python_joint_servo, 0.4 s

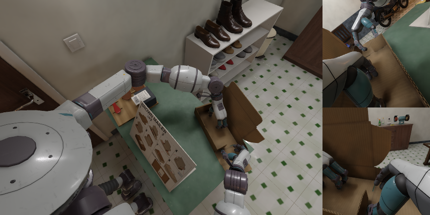R joints 44 52 -25 119 36 -57 75, 703 -234 844, 20 54 -82, 94 -35 0, 56, tips 22 20 153, 30 96 155, 6 96 154. L joints 105 22 -90 70 114 -62 -66, 787 -48 823, 0 0 -100, 22 97 0, 69, tips 22 -14 154, 30 -102 155, 5 -103 154. Torso joints 421. Base. Camera 308 -216 1735, 26 44 -86, 79 -61 -7
right.servo_j([0.764, 0.902, -0.431, 2.080, 0.620, -1.003, 1.305])
right.gripper.move(0.056)
right.move_thumb(0.022, 0.020, 0.153)
right.move_index(0.030, 0.096, 0.155)
right.move_middle(0.006, 0.096, 0.154)
left.servo_j([1.841, 0.392, -1.577, 1.221, 1.993, -1.080, -1.149])
left.gripper.move(0.069)
left.move_thumb(0.022, -0.014, 0.154)
left.move_index(0.030, -0.102, 0.155)
left.move_middle(0.005, -0.103, 0.154)
torso.move(0.421)
base.move(0.000, 0.000, 0.000)

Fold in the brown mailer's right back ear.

right.servo_j([0.706, 1.053, -0.359, 1.994, 0.833, -0.841, 1.165])
right.move_thumb(0.022, 0.019, 0.153)
left.servo_j([1.823, 0.387, -1.580, 1.202, 1.991, -1.075, -1.172])
left.gripper.move(0.068)
left.move_thumb(0.021, -0.014, 0.153)
left.move_index(0.030, -0.103, 0.155)
left.move_middle(0.006, -0.103, 0.155)
